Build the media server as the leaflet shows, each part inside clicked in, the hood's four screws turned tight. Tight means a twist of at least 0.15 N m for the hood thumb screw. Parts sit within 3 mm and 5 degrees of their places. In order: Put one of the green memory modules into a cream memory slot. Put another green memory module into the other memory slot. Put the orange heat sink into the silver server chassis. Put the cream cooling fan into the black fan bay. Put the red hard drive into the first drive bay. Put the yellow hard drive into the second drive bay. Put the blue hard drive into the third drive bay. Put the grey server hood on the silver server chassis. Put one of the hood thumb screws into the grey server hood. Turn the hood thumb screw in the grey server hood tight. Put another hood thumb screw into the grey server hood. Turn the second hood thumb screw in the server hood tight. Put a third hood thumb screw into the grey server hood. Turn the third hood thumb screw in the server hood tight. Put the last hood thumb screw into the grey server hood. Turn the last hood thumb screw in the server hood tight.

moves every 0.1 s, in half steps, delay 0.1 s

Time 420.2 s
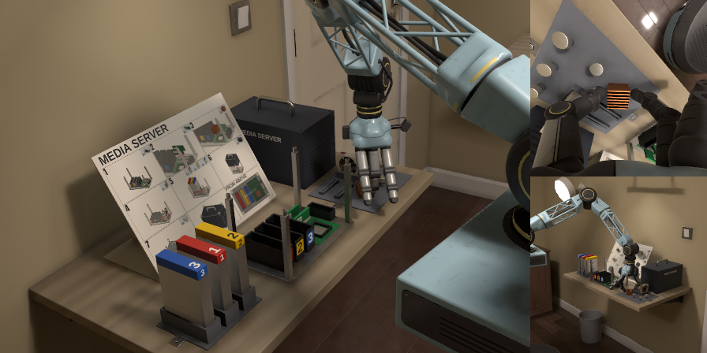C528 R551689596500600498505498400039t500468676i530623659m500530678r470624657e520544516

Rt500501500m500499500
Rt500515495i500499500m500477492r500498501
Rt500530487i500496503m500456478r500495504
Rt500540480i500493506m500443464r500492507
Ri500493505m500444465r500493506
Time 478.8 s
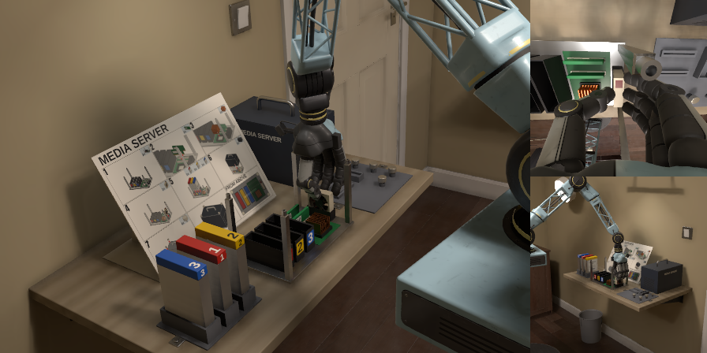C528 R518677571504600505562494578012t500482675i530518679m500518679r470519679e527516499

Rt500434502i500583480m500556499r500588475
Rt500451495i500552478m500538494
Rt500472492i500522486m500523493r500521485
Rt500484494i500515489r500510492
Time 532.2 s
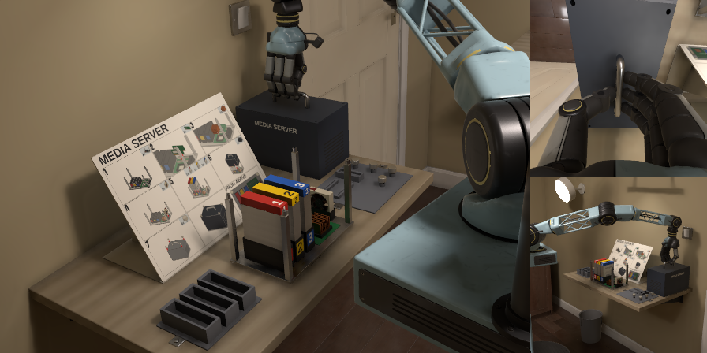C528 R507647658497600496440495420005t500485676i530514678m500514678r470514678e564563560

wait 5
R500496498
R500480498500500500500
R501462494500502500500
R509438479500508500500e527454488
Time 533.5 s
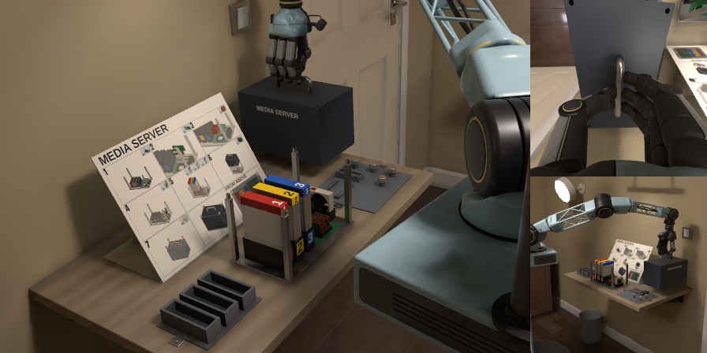C528 R510632651497600497434496425005t500485676i530514678m500514678r470514678e573548556

R525408440498520500500
R526408436498522500500
R523412433496524499500e534424448
R516420428497526497500e529426443
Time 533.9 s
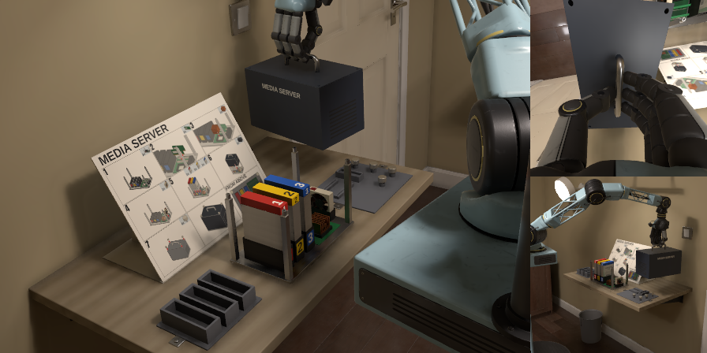C528 R515613637497600497423496436005t500485676i530514678m500514678r470514678e582528545

R511428421498530498500
R502438408498536500500
R497450401498540500500
R489464399498542498500
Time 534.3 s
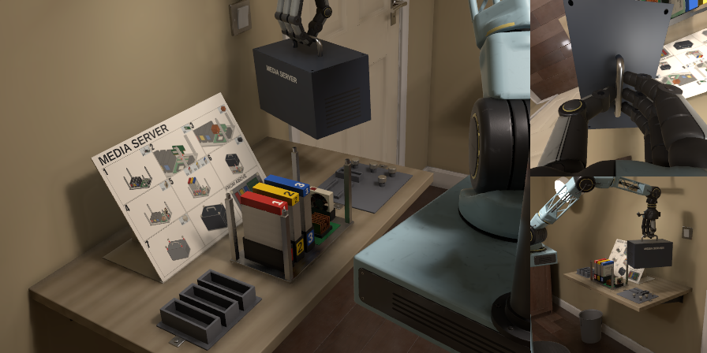C528 R518599620497600497410496456005t500485676i530514678m500514678r470514678e587510530

R481476398498544500500
R477486397500544500500
R477492397500544500500
R474494396500546500500e483452420
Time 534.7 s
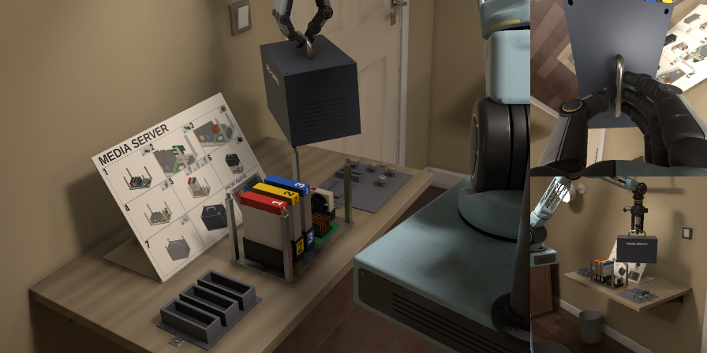C528 R514594598497600499401497487005t500485676i530514678m500514678r470514678e586494512

R474494396498546500500
R476492396498544500500
R474492396500544500500
R474494396500546500500
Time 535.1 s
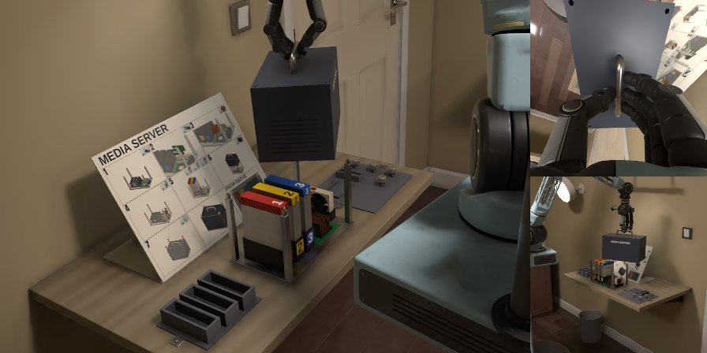C528 R508594575497600501402496521005t500485676i530514678m500514678r470514678e581484493

R473496398500544502500
R477502407500540502500
R482510422500534502500
R489520455498520500500
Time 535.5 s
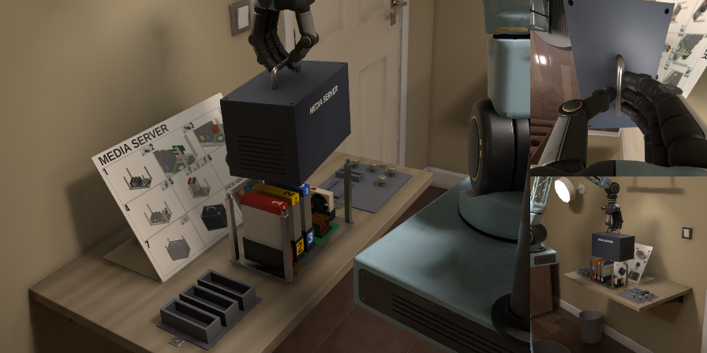C528 R502595554496600503415495552005t500485676i530514678m500514678r470514678e575477474

R495528485498506500500
R500526502
R502516502t500526486m500485493r500485493
R500504498
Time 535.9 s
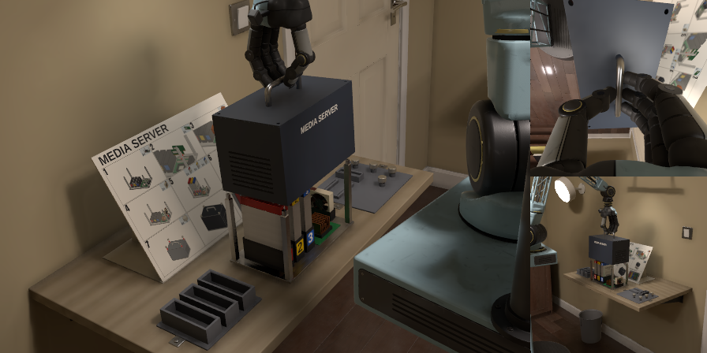C528 R501600548496600503420495560005t500485676i530514678m500514678r470514678e574477473

hold
R500496500
hold
R500496498
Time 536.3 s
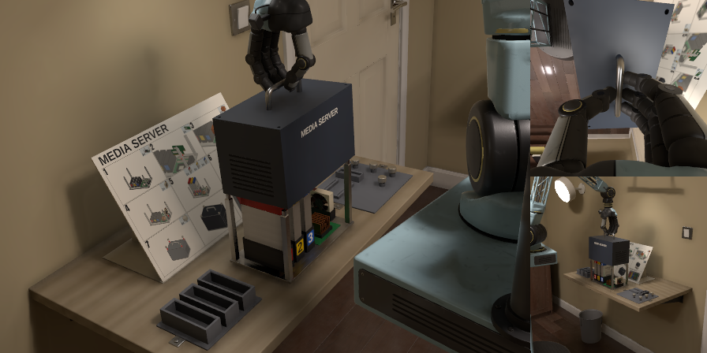C528 R501602548496600503420495559005t500485676i530514678m500514678r470514678e574477474

R502502498502502502500
R503508497
R503512495502502500500
R500512498502500500500
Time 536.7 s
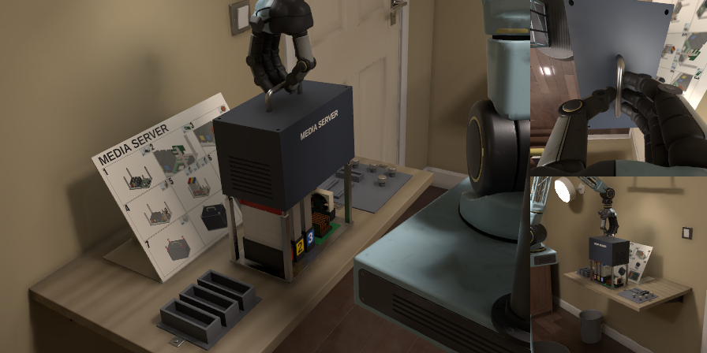C528 R501603548495600503420494560005t500485676i530514678m500514678r470514678e574477473

R500512500
R502512500
hold
hold
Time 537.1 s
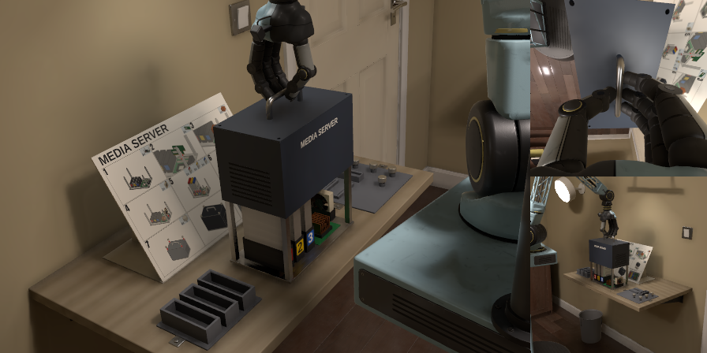C528 R501608547495600504420494560005t500485676i530514678m500514678r470514678e574477475

hold
hold
R500516500e504504519
R502538498
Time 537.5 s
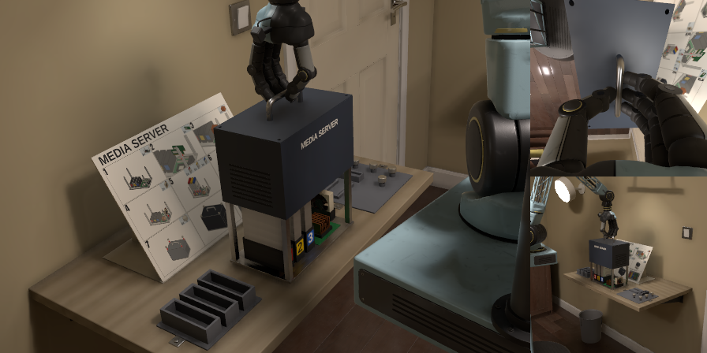C528 R501608547495600504420493560005t500485676i530514678m500514678r470514678e574477475

R502552500
R500556498
R500558498
R500558500
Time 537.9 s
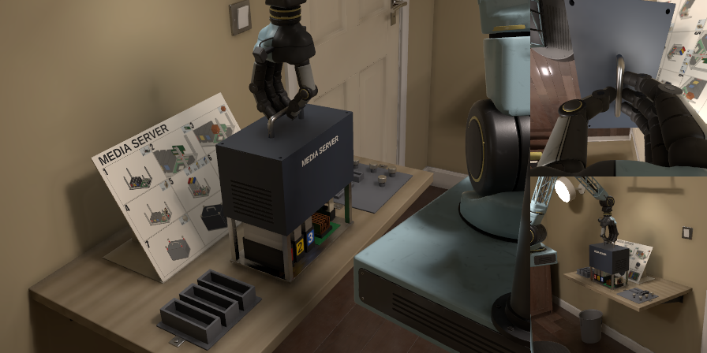C528 R501619547495600504420494560005t500485676i530514678m500514678r470514678e574480484

R500560498
R500560498
R502556498
R502552498
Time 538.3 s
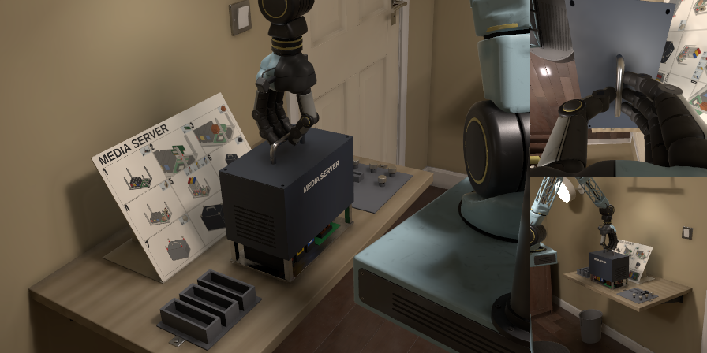C528 R501633547495600504420494560005t500485676i530514678m500514678r470514678e571484494

R500538498e491518531
R500524498
R502514498
R500510500
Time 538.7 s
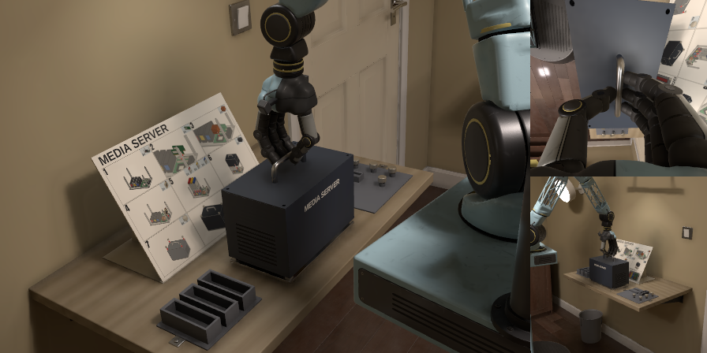C528 R501643547495600504420494560005t500485676i530514678m500514678r470514678e568488501

R500506500
hold
hold
R500502498t500516493i500494498m500489496r500495498
Rt500499503i500521506m500510504r500511504
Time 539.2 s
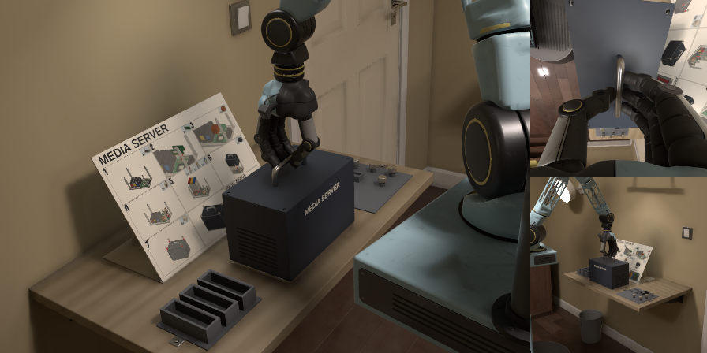C528 R501645547495600504420493560005t500485675i530514678m500514678r470514677e568489502

Rt500462509i500555506m500533507r500559506
R500502500t500435505i500600484m500567502r500589492
Rt500434500i500589475m500556499r500591478
Rt500452493m500540494r500555477
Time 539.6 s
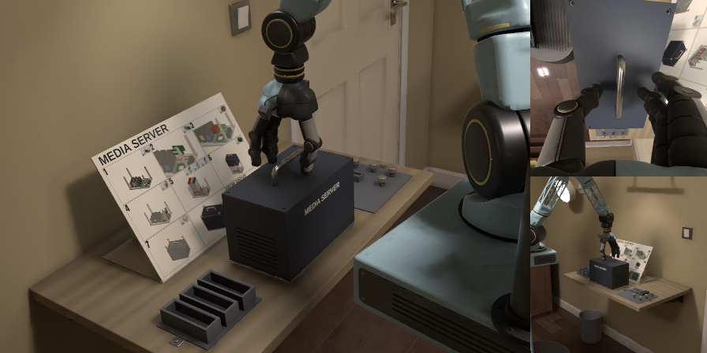C528 R501645547495600504420493560089t500446685i530585680m500559685r470580682e568489502

Rt500474493m500522494
Rt500485494i500509493r500511491
Rt500492497r500508493
R508500508t500498498m500497499
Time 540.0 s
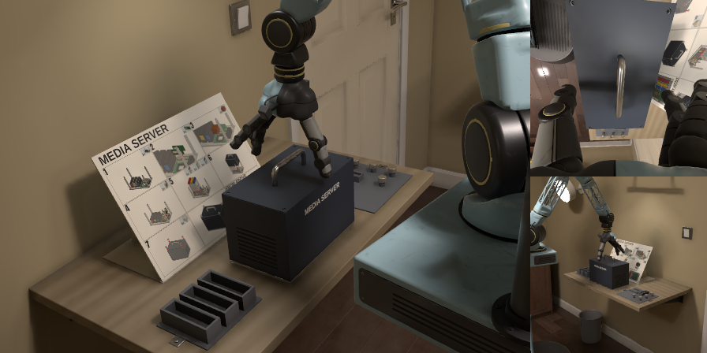C528 R501645547495600504420493560152t500412678i530622659m500588679r470618662e568489502

R522500521t500504499m500492500r500503497
R539500539498500500500t500508499m500489500
R550500552t500510499m500489499
R559500560498498498500t500510499m500489499
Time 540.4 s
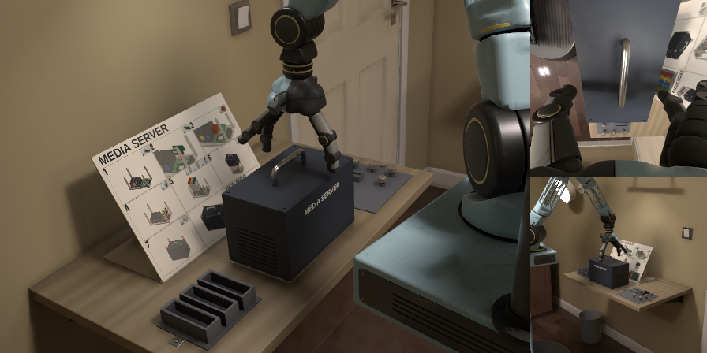C528 R508645553495600504420494560141t500416676i530624657m500580679r470624657e570489504

R562500561t500508500m500489500
R564500563t500507500m500490500
R566500565500498498500t500506500m500489500e542516523
R566500565498498498500t500507500m500489500
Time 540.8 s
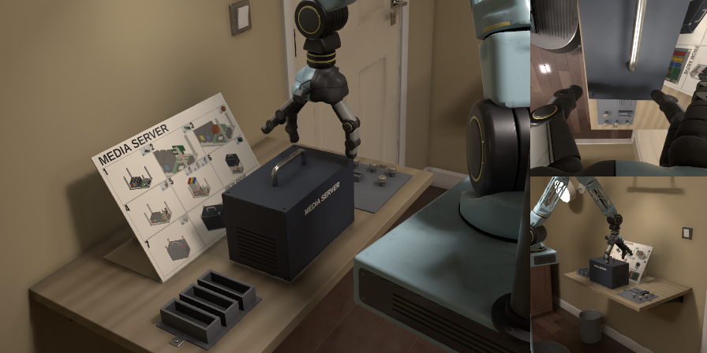C528 R521645566496600503419495559118t500425676i530624657m500567678r470624657e578492508

R564500565t500508499m500489500
R562500565500498498500t500509499m500494500
R564500565500498498500t500509500m500495500
R566504564498500498500t500509500
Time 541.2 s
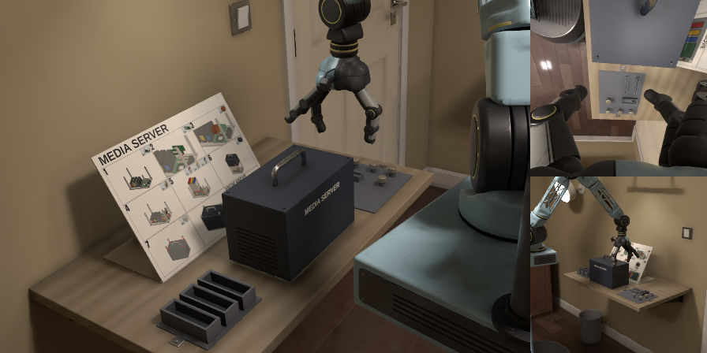C528 R535645581497600502418497557098t500434676i530624657m500556678r470624657e587496513

R566508564498500498500t500509500
R562514563500498498500t500504501i500499501m500488500r500498502e534530532
R560522562500498498500t500498500i500500499m500499500r500501500e533534536
R557536556t500499500m500502500e526538539
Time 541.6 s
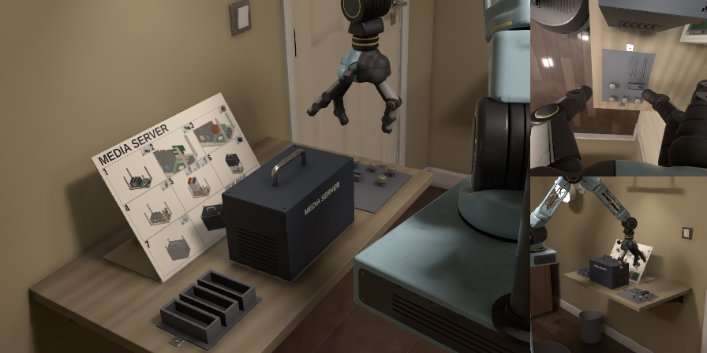C528 R550647594499600500418499557084t500442676i530624657m500549678r470624657e595501519

R547550547500498498500i500501499m500504500r500501500e520542541
R535562536t500504500m500503500e513544544
R525574526e505546544
R514582513e497546542
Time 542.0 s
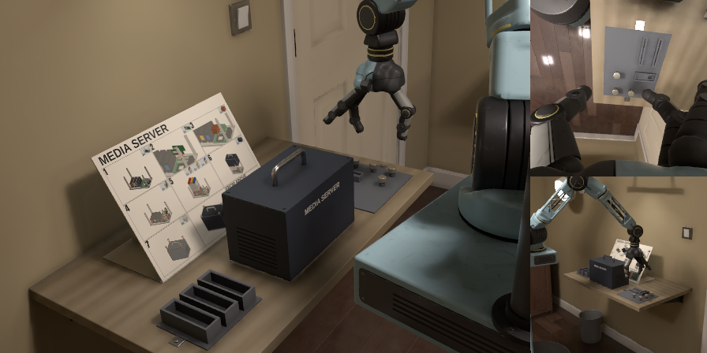C528 R559659604499600499417500556087t500442676i530625656m500552678r470624658e600511529

R505582505r500502498e491544539
R498574500r500502498e490540535
R498562498
R500540498
